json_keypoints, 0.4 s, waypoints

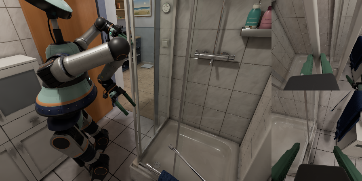R 362 -176 928, 55 -42 -72, -60 -80 1, 80. L 426 36 1253, 72 -49 -49, -56 -83 0, 17. Camera 303 -842 1408, 13 87 -48, 98 -18 -6
{"right": {"points": [295.7, -125.5, 1014.5, 391.8, -135.8, 927.6, 332.0, -215.7, 928.3]}, "left": {"points": [339.4, 94.6, 1311.5, 415.9, 20.6, 1253.0, 436.7, 51.4, 1253.0]}}

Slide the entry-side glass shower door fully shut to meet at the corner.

{"right": {"points": [306.2, -166.7, 1003.8, 401.9, -176.7, 916.5, 342.1, -256.6, 917.1]}, "left": {"points": [302.6, 58.7, 1310.0, 381.8, -9.4, 1250.1, 393.3, 7.0, 1250.0]}}
